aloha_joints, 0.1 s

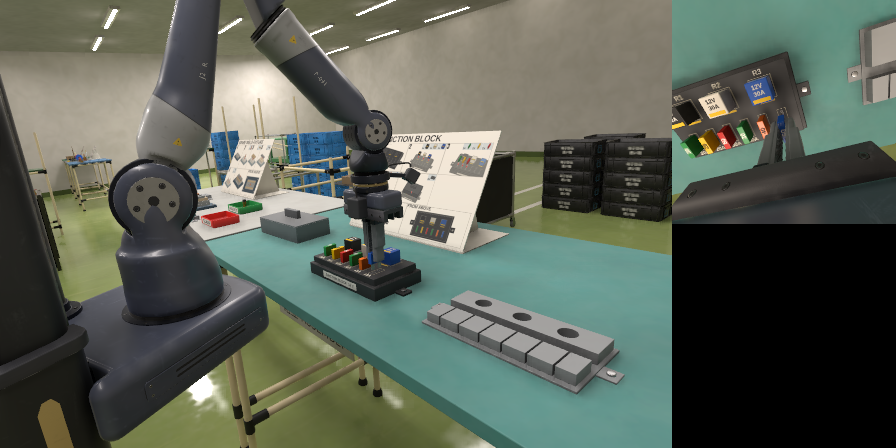R joints 40 29 110 0 41 -16, 327 -224 926, 0 0 -100, -40 -92 0, 7. Torso joints 535. Base. Camera -303 -529 1173, 83 50 -25, 50 -86 -9
[0.696, 0.507, 1.918, -0.005, 0.719, -0.280, 0.07, 0.535, 0.000, 0.000, 0.000]

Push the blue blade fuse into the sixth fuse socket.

[0.693, 0.512, 1.919, -0.005, 0.711, -0.277, 0.00, 0.535, 0.000, 0.000, 0.000]
